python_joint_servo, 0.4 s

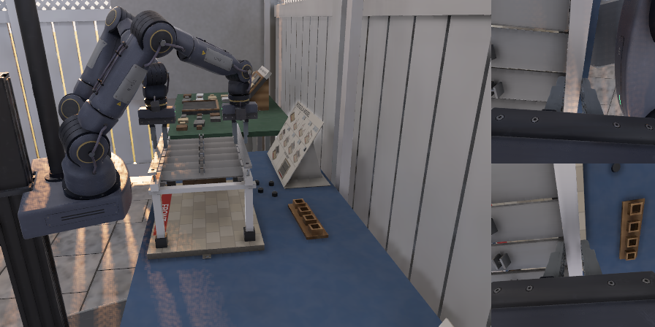R joints -10 37 2 81 -23 67 -51, 533 -158 1048, 0 0 -100, 95 -30 0, 22. L joints -30 38 33 107 -34 63 -25, 284 -81 1046, 0 1 -100, -95 30 0, 22. Torso joints 576. Base. Camera 69 -1295 1428, 36 86 -35, 92 -40 -2
right.servo_j([-0.169, 0.646, 0.036, 1.420, -0.400, 1.172, -0.893])
right.gripper.move(0.022)
left.servo_j([-0.526, 0.670, 0.571, 1.869, -0.589, 1.103, -0.445])
left.gripper.move(0.022)
torso.move(0.576)
base.move(0.000, 0.000, 0.000)

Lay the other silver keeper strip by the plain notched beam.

right.servo_j([-0.164, 0.654, 0.037, 1.425, -0.402, 1.161, -0.900])
right.gripper.move(0.000)
left.servo_j([-0.523, 0.672, 0.568, 1.875, -0.592, 1.087, -0.438])
left.gripper.move(0.000)
